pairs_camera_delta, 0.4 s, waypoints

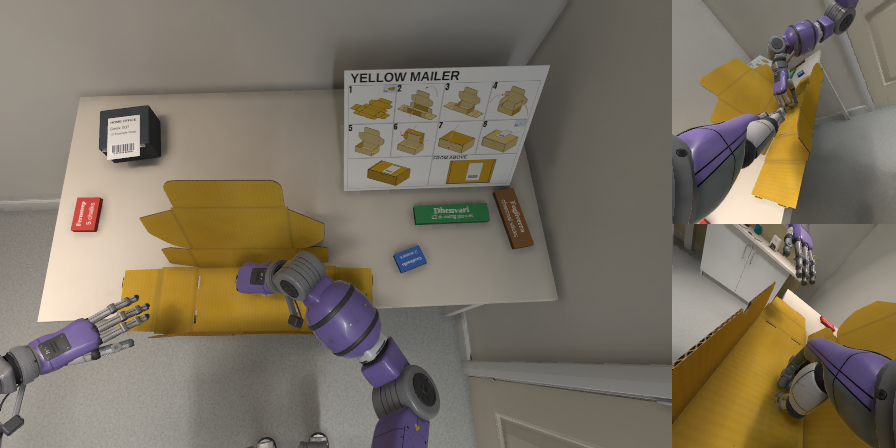R -171 146 905, -2 25 97, -99 -11 1, 7, tips 16 39 122, 21 59 123, 4 64 124, -12 66 122. L -456 236 801, 10 18 98, -80 60 -3, 27, tips 55 -104 74, 26 -143 98, 6 -148 107, -17 -144 97. Base. Camera 1721, 1 -32 -95

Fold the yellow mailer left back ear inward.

R: position x=+4 y=+6 z=+12 rotation rx=-0.7 ry=+0.8 rz=-0.2 grip=+13 thumb thumb_x=+0 thumb_y=-9 thumb_z=+3 index index_x=+0 index_y=+6 index_z=+2 middle middle_x=+0 middle_y=+1 middle_z=+0 ring ring_x=+0 ring_y=+1 ring_z=+0 | L: position x=-29 y=-6 z=+0 rotation rx=-0.2 ry=-0.3 rz=+0.0 grip=+3 thumb thumb_x=+0 thumb_y=+0 thumb_z=+0 index index_x=+1 index_y=+0 index_z=-1 middle middle_x=-2 middle_y=-5 middle_z=-5 ring ring_x=+0 ring_y=+0 ring_z=+0 | base forward=+0 left=+0 turn_left=+0.0
